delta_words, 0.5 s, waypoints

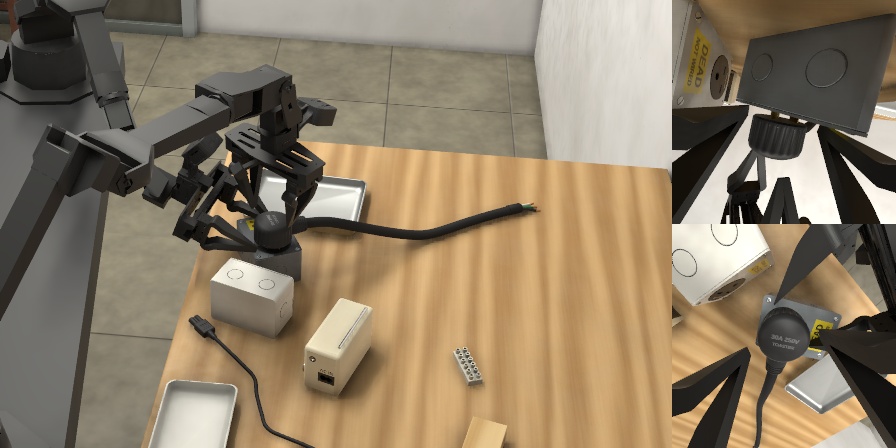R -53 921 1284, 1 100 3, -77 -1 64, 66. L -74 967 1293, 90 34 -28, 29 0 96, 66. Camera 1035, 2 59 81, 100 -4 0

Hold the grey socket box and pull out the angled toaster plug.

R down 30 close 1 L right 0 tipaway 0
